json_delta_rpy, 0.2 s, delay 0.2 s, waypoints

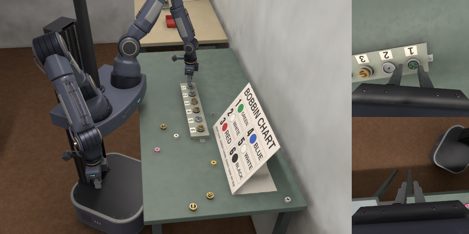R 307 -480 163, 0 0 -100, -50 86 0, 15. L 315 391 73, 0 0 -100, -27 96 0, 35. Base. Camera 889 -1094 1155, -31 70 -65, 91 41 0

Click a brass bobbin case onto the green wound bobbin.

{"right": {"position": {"x": 0.9, "y": -0.1, "z": -0.2}, "rotation": {"roll": 0.4, "pitch": -0.5, "yaw": 0.1}}, "left": {"position": {"x": -3.9, "y": -89.4, "z": 0.0}, "rotation": {"roll": 0.1, "pitch": 0.0, "yaw": -12.2}, "grip": 0.20}, "base": {"forward": 0.0, "left": 0.1, "turn_left": 0.0}}
